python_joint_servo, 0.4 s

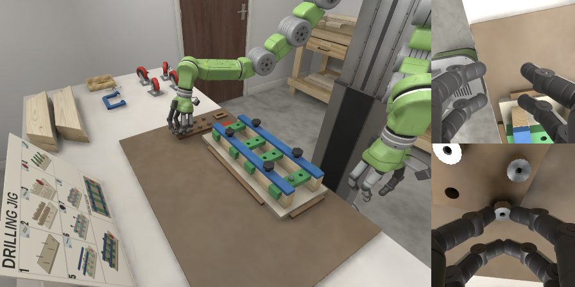R joints 10 38 4 57 160 97 32, 706 -271 908, 33 11 -94, -31 95 0, 11, tips 19 -13 145, 18 13 145, -18 5 142, -18 -5 142. L joints 24 -16 79 54 68 -157 -147, 456 362 1011, 0 0 -100, 98 -20 0, 33, tips 19 24 147, 18 -25 147, -18 -24 147, -18 24 147. Torso joints 783. Base. Camera 997 521 1481, -40 -68 -61, -85 52 -1
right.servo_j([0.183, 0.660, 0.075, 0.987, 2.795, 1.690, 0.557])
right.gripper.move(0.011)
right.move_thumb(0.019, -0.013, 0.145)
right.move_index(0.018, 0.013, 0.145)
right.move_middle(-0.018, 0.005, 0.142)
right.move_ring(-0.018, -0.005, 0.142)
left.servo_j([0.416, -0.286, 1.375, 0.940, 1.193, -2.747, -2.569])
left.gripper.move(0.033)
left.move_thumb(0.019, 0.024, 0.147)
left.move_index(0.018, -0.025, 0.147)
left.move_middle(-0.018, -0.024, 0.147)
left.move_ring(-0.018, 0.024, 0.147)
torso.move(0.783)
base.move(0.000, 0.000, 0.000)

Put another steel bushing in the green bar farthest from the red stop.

right.servo_j([0.182, 0.650, 0.102, 1.013, 2.769, 1.746, 0.540])
right.gripper.move(0.000)
right.move_thumb(0.019, 0.016, 0.128)
right.move_index(0.018, -0.027, 0.119)
right.move_middle(-0.018, -0.026, 0.120)
right.move_ring(-0.018, 0.025, 0.120)
left.move_thumb(0.018, 0.025, 0.146)
left.move_index(0.018, -0.024, 0.147)
left.move_middle(-0.018, -0.025, 0.146)
left.move_ring(-0.018, 0.025, 0.146)
